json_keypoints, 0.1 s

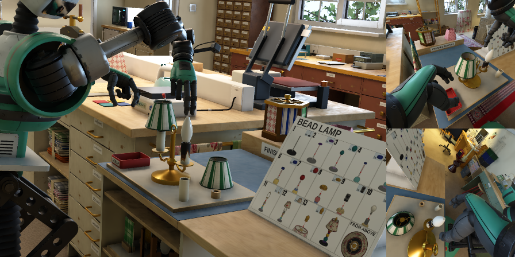R 503 -73 259, 1 0 -100, -42 -91 0, 76, tips 15 1 124, 23 92 126, 6 92 125, -10 40 66, -22 39 60. L 428 199 226, -10 -57 -82, -98 18 0, 45, tips 15 -17 124, 24 -77 125, 6 -77 125, -10 -40 66, -22 -39 60. Base. Camera -374 -1483 572, 52 82 -22, 85 -53 6
{"right": {"points": [501.7, -73.0, 378.7, 523.5, -29.6, 258.8, 482.6, -116.9, 258.5], "thumb": [15.1, 0.9, 124.1], "index": [23.4, 92.3, 125.7], "middle": [6.0, 92.3, 125.4], "ring": [-9.6, 40.2, 65.7], "little": [-21.7, 39.5, 59.7]}, "left": {"points": [440.2, 267.3, 323.8, 395.5, 205.2, 225.7, 459.9, 193.3, 225.8], "thumb": [15.1, -16.8, 124.4], "index": [23.6, -77.1, 125.2], "middle": [6.1, -77.4, 125.0], "ring": [-9.9, -39.9, 66.3], "little": [-21.5, -39.2, 59.7]}, "base": [0.0, 0.0, 0.000]}

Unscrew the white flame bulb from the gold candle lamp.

{"right": {"points": [503.2, -73.4, 351.3, 521.5, -37.5, 231.5, 487.7, -109.8, 231.2], "thumb": [15.1, 11.9, 124.1], "index": [23.4, 83.3, 125.7], "middle": [6.0, 82.3, 125.4], "ring": [-9.7, 40.1, 65.2], "little": [-21.5, 39.5, 59.7]}, "left": {"points": [440.3, 267.1, 323.7, 395.4, 205.0, 225.6, 460.1, 193.0, 225.7], "thumb": [15.2, -16.6, 124.4], "index": [23.8, -76.4, 125.3], "middle": [6.8, -77.4, 124.9], "ring": [-9.8, -40.0, 66.7], "little": [-20.4, -39.2, 59.7]}, "base": [0.1, -0.1, 0.000]}
